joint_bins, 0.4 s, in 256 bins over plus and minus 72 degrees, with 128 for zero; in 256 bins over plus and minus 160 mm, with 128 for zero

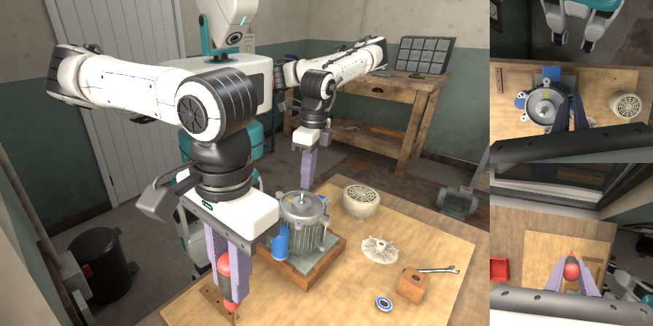R joints 120 30 -124 58 -60 90 99, 583 -299 261, 0 0 -100, -98 -18 0, 29. L joints 110 23 -100 106 107 -84 102, 395 54 192, 0 0 -100, -37 93 0, 9. Torso joints 388. Base. Camera 808 -420 597, -73 49 -49, 57 82 -2

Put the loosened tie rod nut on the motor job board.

128 128 128 128 128 128 128 1 131 131 130 130 132 125 132 1 128 128 128 128
